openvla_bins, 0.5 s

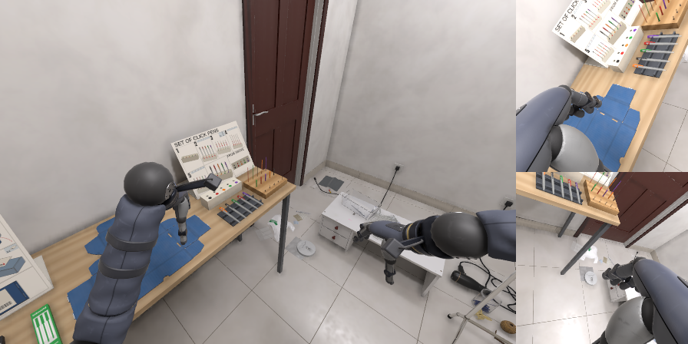R 285 211 531, 0 84 55, -23 -53 81, 96, tips 15 -12 123, 21 106 124, 4 106 125, -13 107 122, -28 104 102. L -188 126 546, 0 84 54, 23 53 -82, 96, tips 15 12 123, 21 -106 124, 4 -106 125, -13 -107 122, -28 -104 102. Base. Head -13 33. Camera 701, 0 -84 -54

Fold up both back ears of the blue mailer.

127 127 128 128 128 128 255 128 128 128 128 128 128 128 128 128 128 128 128 128 128 128 128 128 128 128 128 128 255 128 128 128 128 128 128 128 128 128 128 128 128 128 128 128 185 128 129 128 128
